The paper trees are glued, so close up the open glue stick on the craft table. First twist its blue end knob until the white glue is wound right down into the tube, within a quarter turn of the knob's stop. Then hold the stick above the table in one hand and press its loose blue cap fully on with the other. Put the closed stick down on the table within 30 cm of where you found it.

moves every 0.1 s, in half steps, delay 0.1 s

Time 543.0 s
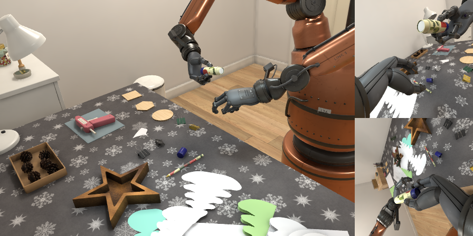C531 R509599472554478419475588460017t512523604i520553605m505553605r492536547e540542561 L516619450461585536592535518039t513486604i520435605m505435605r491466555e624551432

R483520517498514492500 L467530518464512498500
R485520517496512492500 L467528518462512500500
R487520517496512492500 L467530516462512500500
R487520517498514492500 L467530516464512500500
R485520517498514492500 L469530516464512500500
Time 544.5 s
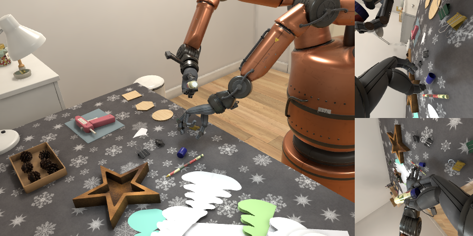C531 R496614484517464408480590461017t512523604i520553605m505553605r492536547e535553573 L491644460461584462588522458039t513486604i520435605m505435605r491466555e587560480

L498502502
hold
hold
hold
hold
L496508496
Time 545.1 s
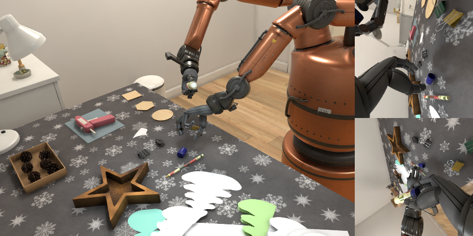C531 R496614484517464408480590461017t512523604i520553605m505553605r492536547e535553573 L491644460461584461588521458039t513486604i520435605m505435605r491466555e587561481

L492516494
R500500500 L488528493
L483532489
Rt503516496r500501500 L483534487
L485530489
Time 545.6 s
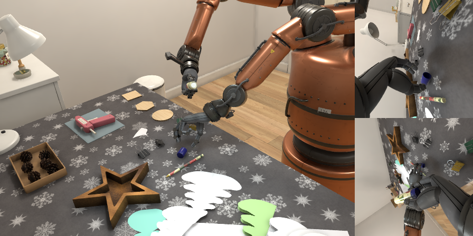C531 R496614484517464408481590461017t513523604i520553605m505553605r492536547e535553573 L487651458462584461588521458039t513486604i520435605m505435605r491466555e586572477

L490524493
L492518492
L494512492
L496510494
hold
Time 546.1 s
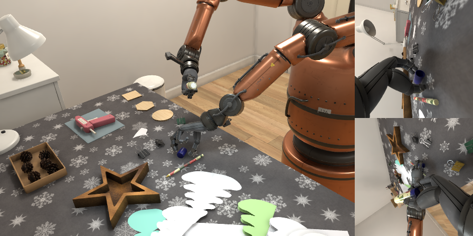C531 R496614484517464408480590461017t513523605i520553605m505553605r492536547e535553573 L485656456461584461588521458039t513486604i520435605m505435605r491466555e587581473

hold
L500500500
hold
hold
Lt500496500i500504500m500504500
hold
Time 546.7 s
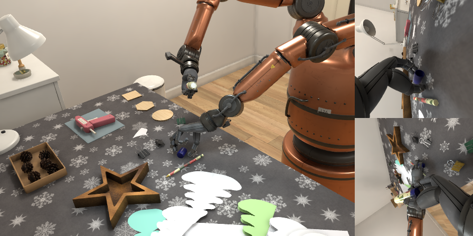C531 R496614484517464408480590461017t513523605i520553605m505553605r492536547e535553573 L485656456461584461588521458038t512486604i520435605m505435605r491466555e587581473

Lt500496500m500504500
Rt501516495 Lt500496500i500504500m500504500
Lm500504500
Lt500496500i500503500m500504500
Lt500496500i500503500m500504500
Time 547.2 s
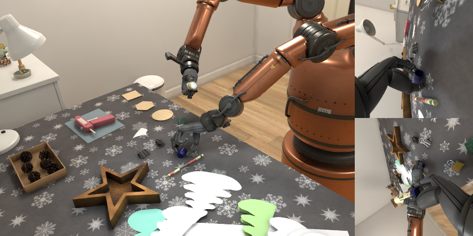C531 R496614484517464408481590461017t513523605i520553605m505553605r492536547e535553573 L485656456461584461588521458026t512480604i520441605m505442605r491466555e587581473

Lt500496500i500503500m500504500
Lt500496500i500503500m500499500
Lt500501500i500503501
Lt500498499i500499500m500502499
Lt501492498i499502499m500505499r500500499
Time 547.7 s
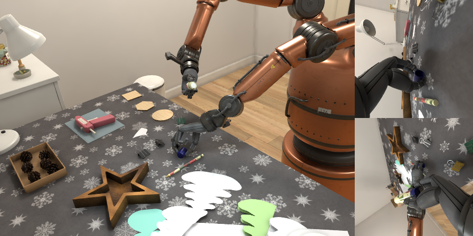C531 R496614484517464408480590461017t513523605i520553605m505553605r492536547e535553573 L485656456461584461588521458022t512478605i520444606m505443605r491466555e587581473

Lt501487496i499505498m500507498r500500497
Lt501486497i499506499m500507498
hold
Lt501488497r500500498
Li499506498r500500498
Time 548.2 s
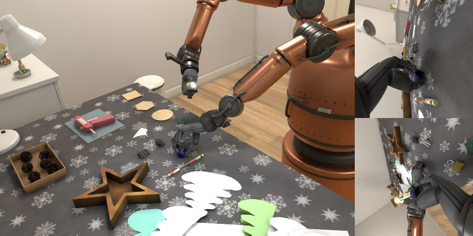C531 R496614484517464408480590461017t513523605i520553605m505553605r492536547e535553573 L485656456461584461588521458019t513476604i520444605m505445605r491466551e587581473

Lr500500498
Rt500516495i499492498
L502498500r500499498
R502502502500504502500 L502488500
R502506502498506506500 L502474500500502502500
R506510502497508510500 L504456500502506506500r500499498
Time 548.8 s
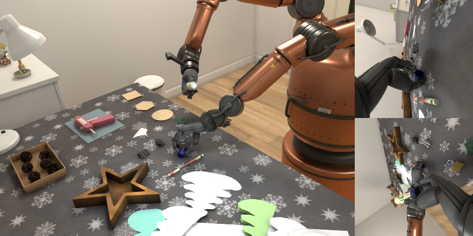C531 R496615485515464408478589461017t512523604i520553606m505553605r492536547e535554574 L485654456461583461588522457019t513476604i520444605m505445605r491465549e587578473

R506514502497512514500 L506446498501510510500
R508514500495514516500 L510446495501514514500
R508514502495514516500 L514450497501520518500
R506516502495514514500 L518454495501524522500
R506516502495514514500 L520456495501526526500
